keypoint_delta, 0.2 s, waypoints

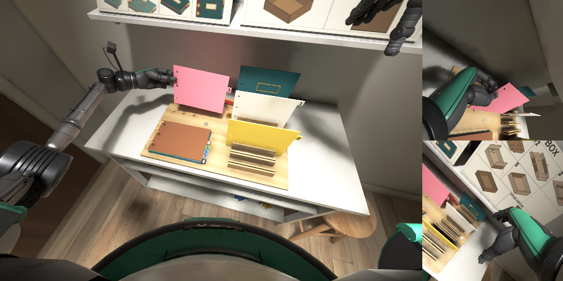R 278 113 303, 0 100 0, 2 0 100, 96, tips 15 -12 123, 21 106 124, 4 106 125, -13 107 122, -28 104 102. L -142 353 522, 98 9 -17, -13 -32 -94, 0, tips 15 -42 124, 24 -54 125, 7 -54 125, -10 -43 56, -22 -42 51. Base. Head 1 52. Camera 525, 0 83 55, 100 0 0

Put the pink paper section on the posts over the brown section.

R500500500499500501499500501 L478510461500493492499510494t509454467i493526485m497525484r500500500l500500500 B500500501 E500500
